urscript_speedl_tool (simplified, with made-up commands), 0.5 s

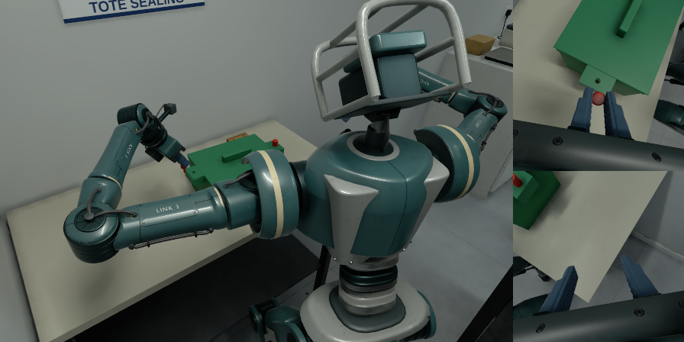R 323 565 1088, -50 87 8, 18 1 98, 60. L -191 576 804, 37 84 39, 73 -1 -68, 16. Base. Camera 763, 2 60 80, 100 -3 0

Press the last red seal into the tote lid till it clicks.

right: speedl(in_tool([0.000, 0.000, 0.000, 0.00, 0.00, 0.00]), a=5)
right: rq_move(116)
left: speedl(in_tool([0.030, -0.003, 0.043, 0.01, -0.02, 0.01]), a=5)
left: rq_move(254)
set_base([0.000, 0.000, 0.000])
